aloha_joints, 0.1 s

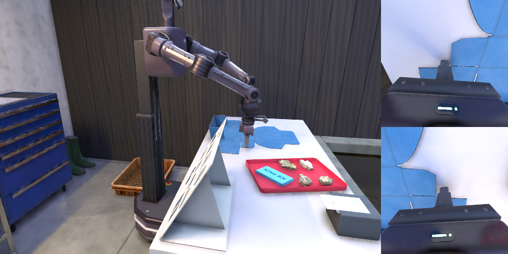R joints 69 20 -103 50 -63 -2 -71, 560 -191 827, -2 0 -100, 21 -98 -1, 0. L joints 66 40 -98 70 -62 -9 -60, 504 269 826, -2 0 -100, 3 -100 0, 0. Torso joints 852. Base. Camera 653 -1456 1342, -29 90 -31, 95 30 -2
[1.143, 0.695, -1.706, 1.214, -1.080, -0.158, -1.042, 0.00, 1.212, 0.357, -1.802, 0.874, -1.095, -0.029, -1.231, 0.00, 0.852, 0.000, 0.000, 0.000]

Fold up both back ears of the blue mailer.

[1.143, 0.695, -1.706, 1.214, -1.080, -0.158, -1.042, 0.00, 1.212, 0.364, -1.800, 0.886, -1.095, -0.034, -1.227, 0.00, 0.852, 0.000, 0.000, 0.000]
